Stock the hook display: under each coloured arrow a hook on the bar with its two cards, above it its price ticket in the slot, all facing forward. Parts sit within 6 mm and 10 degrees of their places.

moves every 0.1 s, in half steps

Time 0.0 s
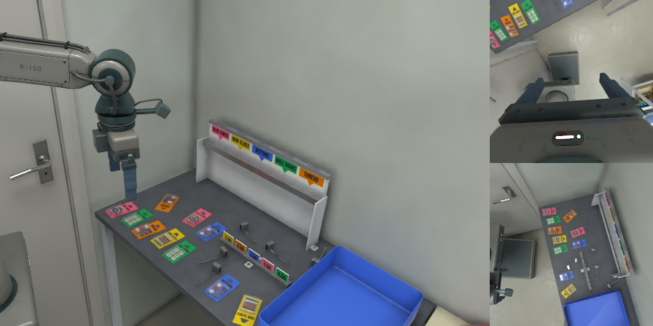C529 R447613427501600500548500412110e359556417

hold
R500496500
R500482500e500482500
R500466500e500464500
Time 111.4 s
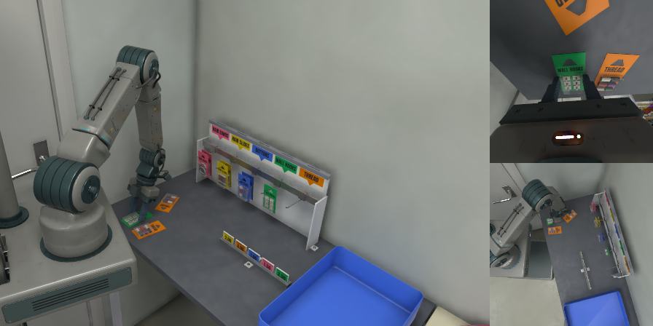C529 R424721538477594476574501433044e434582526

R500496500
R500482500
R504466498
R518458495505500496500
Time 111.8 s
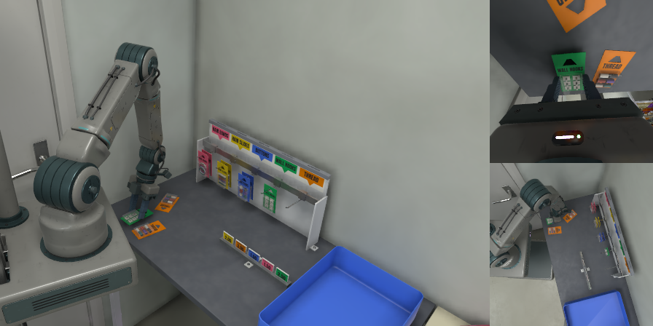C529 R424717538477594476574501433044e434579524

R539454494508500491500
R569460489514500485500
R594470486522500481500
R611474483524500477500
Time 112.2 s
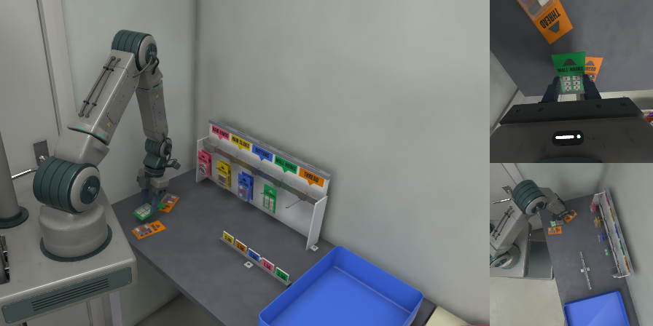C529 R438709536487598487574500433044e436568515

R613472482525500476500
R614472480527500472500
R614472480528500471500
R615472479531502470500
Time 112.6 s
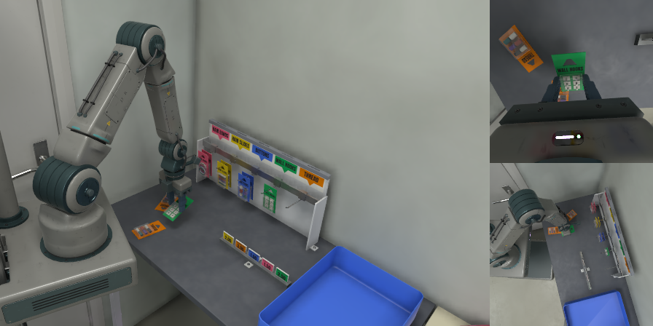C529 R464703532507599507574500433044e443561505

R615472479532502468500
R615472476535500468500
R613472475537500464500
R615472471541500462500
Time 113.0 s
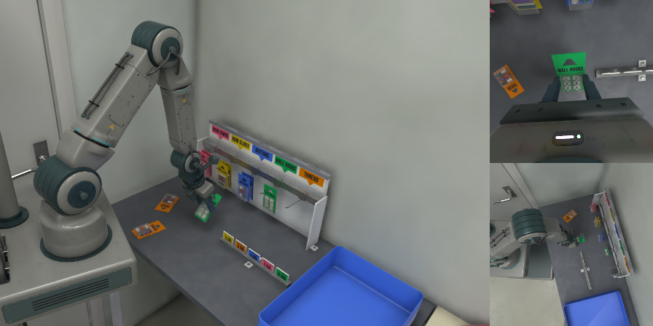C529 R489696527531589532573499432044e456559493

R614474470543500459500
R612474469548500455500
R606474468552500452500
R591480480547502456500
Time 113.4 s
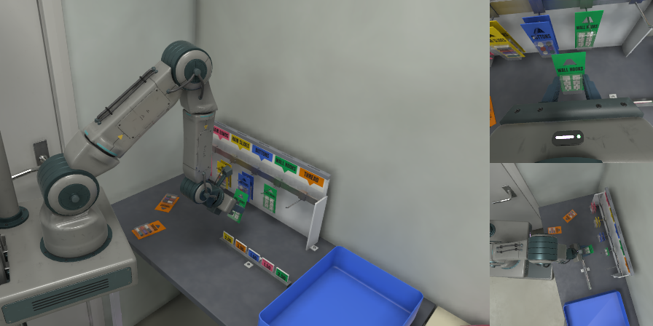C529 R514691520555559559573499432044e475569483

R574486495539502465500
R551492513528500475500
R535496520517500485500
R516498515507500493500
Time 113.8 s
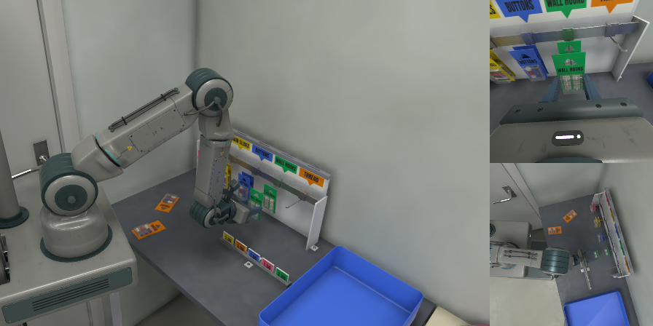C529 R526689521565533569573500432044e486581481

R506500506
hold
hold
R506502509
